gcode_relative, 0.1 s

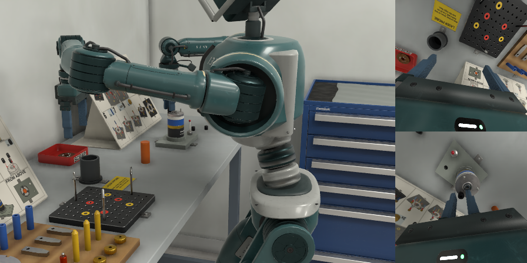R 310 -458 133, 0 0 -100, -67 74 0, 22. L 483 21 188, 0 0 -100, 0 100 0, 110. Base. Camera 28 1324 570, 10 -95 -28, -99 -10 1

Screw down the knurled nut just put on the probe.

T1 G91 G1 X0.0 Y0.0 Z0.0 A0.0 B0.0 C5.6 S22.5
